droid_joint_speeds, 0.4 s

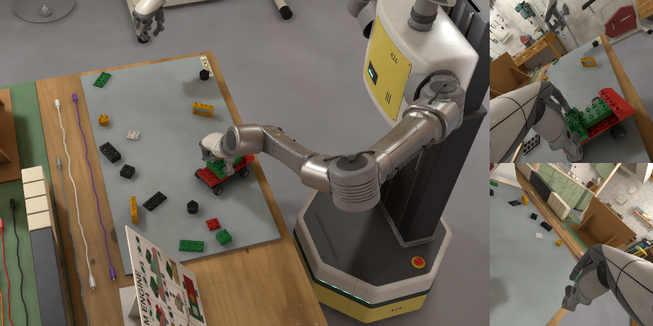R joints 81 84 -85 98 98 -42 5, 694 -435 163, 0 0 -100, 90 43 0, 3, tips 17 37 122, 18 66 124, 7 47 80, -11 43 71. L joints 89 54 -98 115 71 -30 26, 613 45 75, 0 -1 -100, -45 89 0, 28, tips 15 -20 123, 17 -80 123, 7 -48 68, -11 -46 61. Torso joints 603. Base. Camera 951 1218 1518, -22 -61 -76, -96 29 4

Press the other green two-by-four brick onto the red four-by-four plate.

[0.00, -0.09, -0.01, -0.03, -0.07, 0.01, 0.09, 0.93, -0.002, -0.008, 0.000, -0.001, 0.006, -0.001, 0.000, 0.000, 0.000, 0.000, 0.000, 0.000, -0.03, -0.02, 0.00, -0.02, -0.04, 0.01, 0.01, 0.87, 0.000, 0.000, 0.000, 0.000, 0.000, 0.000, 0.000, 0.000, 0.000, 0.000, 0.000, 0.000, 0.000, 0.000, 0.000, 0.000]
